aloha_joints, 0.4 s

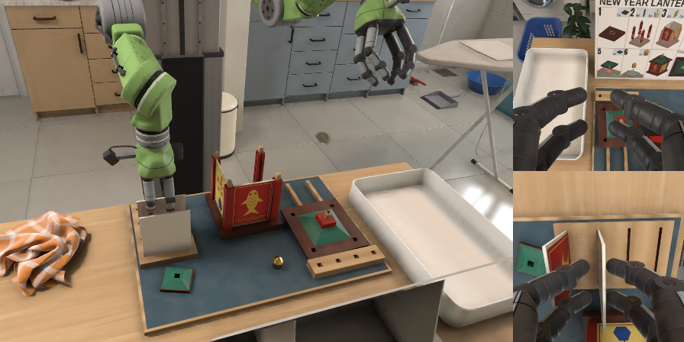R joints -3 1 57 35 143 112 -34, 551 -172 126, 0 0 -100, -100 0 0, 15, tips 18 -16 146, 18 16 147, -18 16 147, -18 -15 147. L joints 14 -21 78 74 45 -110 115, 591 280 391, 65 0 -76, -1 -100 0, 22, tips 18 18 146, 18 -19 146, -18 -19 146, -18 19 146. Torso joints 844. Base. Camera 1200 -234 679, -75 31 -59, 33 94 8
[0.236, -0.373, 1.365, 1.285, 0.780, -1.927, 2.011, 0.17, 0.018, 0.018, 0.146, 0.018, -0.019, 0.146, -0.018, -0.019, 0.146, -0.018, 0.019, 0.146, -0.053, 0.009, 0.993, 0.608, 2.500, 1.963, -0.589, 0.12, 0.018, -0.016, 0.146, 0.018, 0.016, 0.147, -0.018, 0.016, 0.147, -0.018, -0.015, 0.147, 0.844, 0.000, 0.000, 0.000]

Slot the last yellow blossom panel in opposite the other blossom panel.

[0.236, -0.373, 1.365, 1.285, 0.780, -1.927, 2.011, 0.17, 0.018, 0.018, 0.146, 0.018, -0.019, 0.146, -0.018, -0.019, 0.146, -0.018, 0.019, 0.146, -0.052, 0.008, 0.994, 0.609, 2.500, 1.963, -0.590, 0.03, 0.018, -0.011, 0.146, 0.018, 0.010, 0.147, -0.018, 0.011, 0.147, -0.018, -0.010, 0.147, 0.844, 0.000, 0.000, 0.000]
